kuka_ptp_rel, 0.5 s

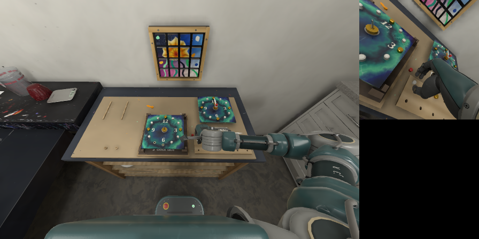R joints 59 52 -95 129 19 -77 88, 424 -104 853, 0 0 -100, 100 0 0, 26, tips 15 26 124, 24 67 125, 6 67 125, -10 40 66, -21 39 59. Torso joints 730. Base. Head 0 54. Camera 126 -4 1441, 59 0 -81, 0 -100 0

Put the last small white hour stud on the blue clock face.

PTP_REL {A1 -1.72, A2 -0.50, A3 -0.53, A4 -1.50, A5 -2.10, A6 1.13, A7 0.56}
GRIP(14.2)
SET_thumb({thumb_x 0.0, thumb_y 2.5, thumb_z -0.8})
SET_index({index_x 0.0, index_y -1.2, index_z 0.1})
SET_middle({middle_x 0.0, middle_y -1.5, middle_z -0.8})
SET_ring({ring_x -0.9, ring_y -0.2, ring_z 0.6})
SET_little({little_x -0.3, little_y 0.0, little_z -0.4})
